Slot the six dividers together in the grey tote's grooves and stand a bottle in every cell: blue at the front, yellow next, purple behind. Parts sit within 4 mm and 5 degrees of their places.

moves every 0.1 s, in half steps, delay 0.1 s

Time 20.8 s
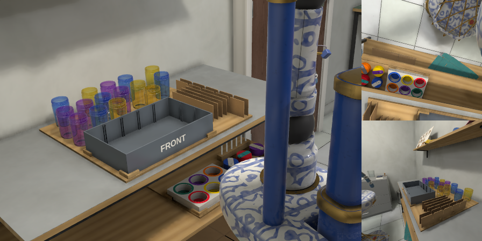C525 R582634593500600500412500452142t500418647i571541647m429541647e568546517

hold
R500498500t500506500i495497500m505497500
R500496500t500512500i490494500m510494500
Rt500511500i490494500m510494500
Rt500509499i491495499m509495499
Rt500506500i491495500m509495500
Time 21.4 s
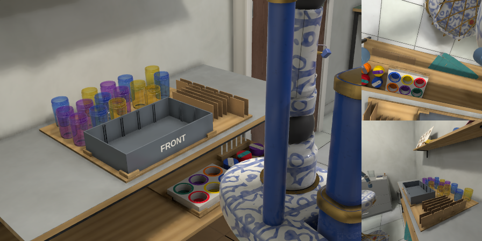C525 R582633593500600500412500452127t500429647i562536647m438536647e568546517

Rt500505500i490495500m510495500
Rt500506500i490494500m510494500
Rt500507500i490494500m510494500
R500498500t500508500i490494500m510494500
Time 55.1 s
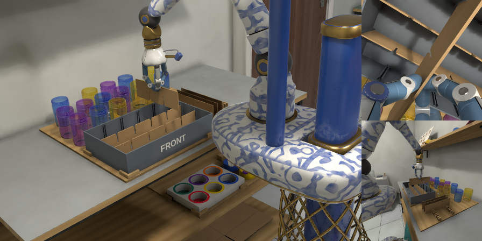C525 R469646632503600498428501430000t500492647i505505646m494505645e529537608

R422514404
R424514405497498501500
R428512413i481481481m520482482
R438512427
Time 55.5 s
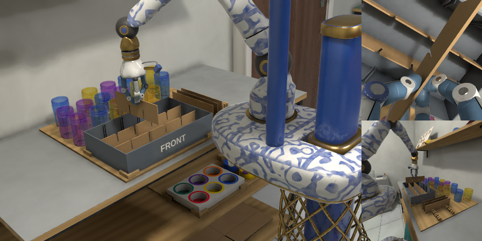C525 R452649612504600497429500430000t500492647i505505646m494505645e517542604

R460514449
R479518474
R493512493
R498504499t500522486i482481482m519482483
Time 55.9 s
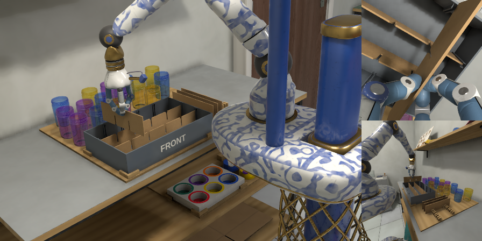C525 R443653600504600496429500430000t500492647i505505646m494505645e509547601

hold
hold
R502504497502500497500
R503512492503500495500
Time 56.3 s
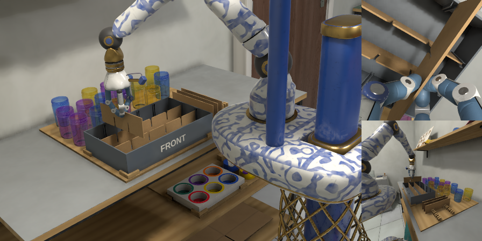C525 R442653600503600496429500430000t500492647i505504646m494504645e509547601

R502516494
R499516502499500497500
R497514505
R497512505502500501500
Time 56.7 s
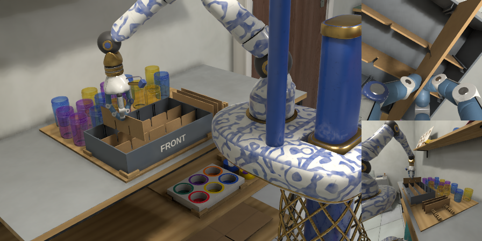C525 R443656599506600497429503430000t500492647i505504646m494504645e507549600

R500512500504500505500
R504512498506500506500i483481483m518482484
R505514496506500506500
R503516495504500505500
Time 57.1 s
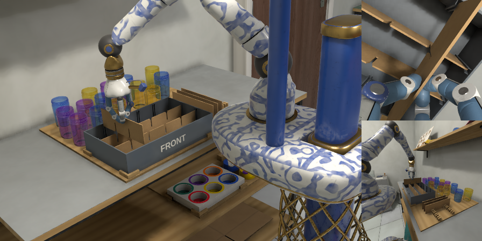C525 R443659599504600500429503430000t500492647i505504646m494504645e506549600

hold
hold
hold
R499504502t500512494i490491493m510491493
Rt500499500i499500500m501500500
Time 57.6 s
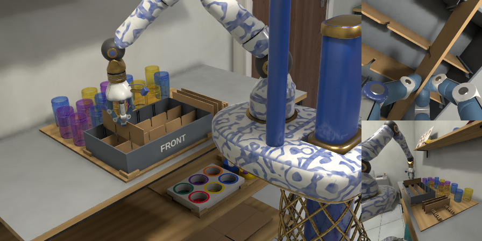C525 R443661599502600501429502430000t500492647i505504646m494504645e507549599

Ri501500500m499500500
Rt500499500i501500500m498500500
R499498502t500499499i501500499m498500499
R500494500t500498499i502501499m497501499
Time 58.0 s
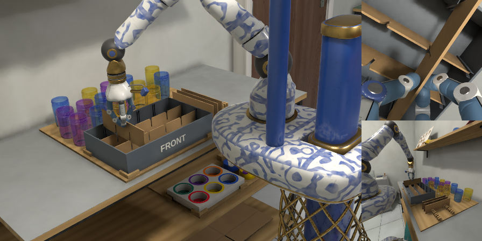C525 R443662599502600501429502430003t500489647i507506647m493506646e506549599

R500482500t500492499i509504499m491504500
R502468501t500486499i515507500m486507501e512486489
R502460508t500483500i517509500m483509501e517482492
R502464516t500483500i517509501m483510501
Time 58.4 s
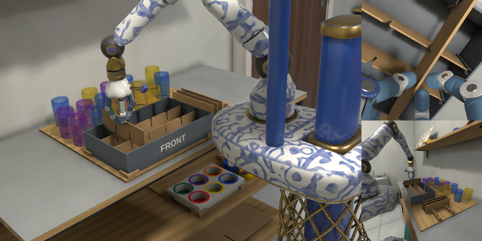C525 R443658599502600501428502430019t500481646i514509646m485509646e508547598

R502480530499500502500t500487500i513507500
R503498538496500502500
R502510526t500497500i504502500
R501520510
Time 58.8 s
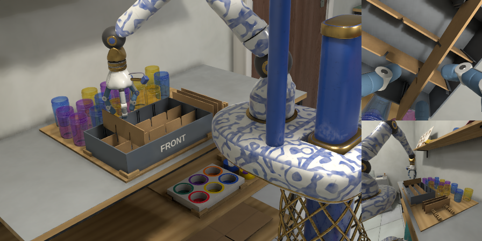C525 R443653605501600500428500430055t500464646i530518646m469518647e511545600

R500528500
R500532500
R502544501
R500556500
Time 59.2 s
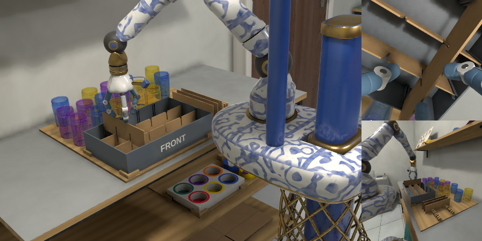C525 R443659606500600500429500430057t500463646i531518646m468519646e509548601

R500558500
R500552500
R502538501i501501501
R502526501
